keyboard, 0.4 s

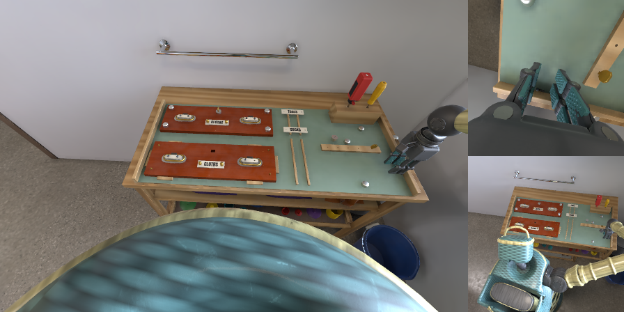R 601 644 402, 1 100 -1, 6 1 100, 30. Base. Camera 700, 0 82 57, 100 0 0

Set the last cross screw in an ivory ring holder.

> d17 f15 s1 x1
